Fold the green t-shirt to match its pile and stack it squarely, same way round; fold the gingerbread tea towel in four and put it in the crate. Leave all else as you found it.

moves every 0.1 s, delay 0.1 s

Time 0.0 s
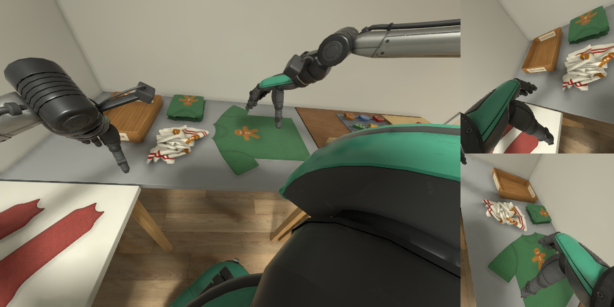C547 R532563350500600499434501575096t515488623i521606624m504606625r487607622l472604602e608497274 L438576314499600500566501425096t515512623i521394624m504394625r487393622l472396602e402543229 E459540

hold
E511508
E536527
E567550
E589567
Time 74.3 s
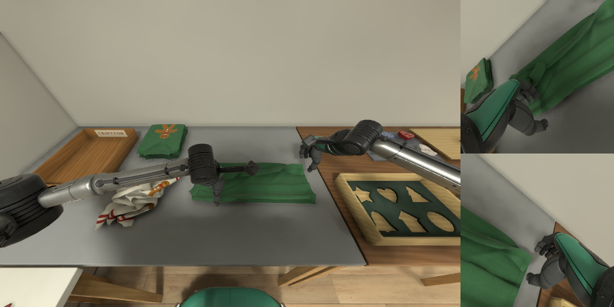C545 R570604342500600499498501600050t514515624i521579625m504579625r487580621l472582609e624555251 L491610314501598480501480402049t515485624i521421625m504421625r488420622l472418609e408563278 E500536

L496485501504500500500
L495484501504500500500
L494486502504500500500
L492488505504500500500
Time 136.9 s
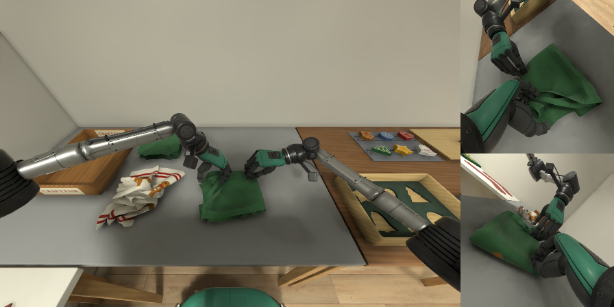C545 R520617335453588498412453496000t515543623i521555625m504554625r487549622l472550609e600578267 L485612329476597495405475479060t515491624i521416625m504416625r487415622l472414610e405551281 E500536

L495501500
L493501499
L491501498
L489501498
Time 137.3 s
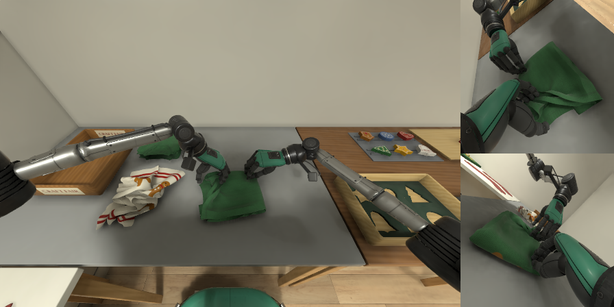C545 R520617335453588498412453496000t515543623i521555625m504554625r487549622l472550609e600578267 L483612328476597495405475479060t515491624i521416625m504415625r487415622l472414610e403551280 E500536

L487501498
L486501498
L486501497
L486501497
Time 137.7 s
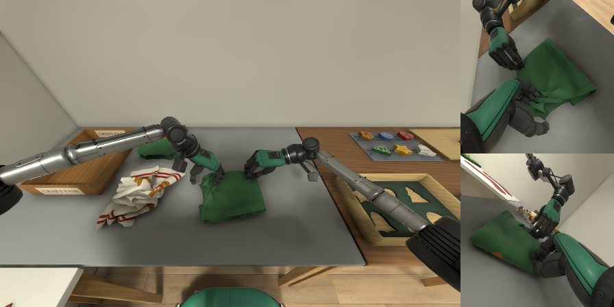C545 R520617335453588498412453496000t515543623i521555625m504554625r487549622l472550609e600578267 L477612327476597495405476479060t515491624i521416625m504415625r487415622l472414610e399551276 E500536

L485501498
L485501498m500501500
L485500498
L486500497
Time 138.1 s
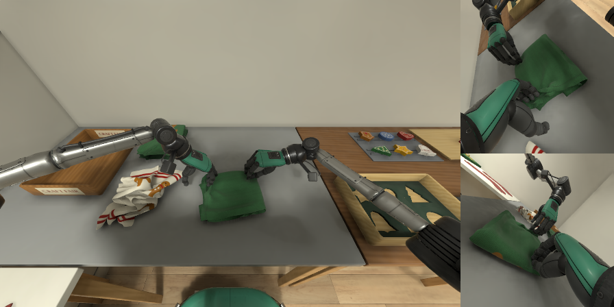C545 R520617335453588498412453496000t515543623i521555625m504554625r487549622l472550609e600578267 L471613326476597495405475479060t515491624i521416625m504416625r487415622l472414610e395551273 E500536

L487500498
L488500498
L490500498
L492500498m500499500
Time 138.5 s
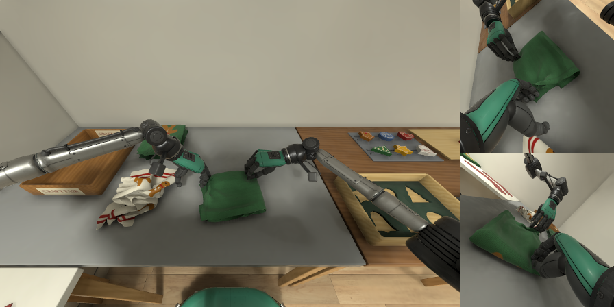C545 R520617335453588498412453496000t515543623i521555625m504554625r487549622l472550609e600578267 L466613325476597495405475479060t515491624i521416625m504416625r487415622l472414610e392550269 E500536

L493496499500500499500
L494491499
L494485499
L494481499e496490498
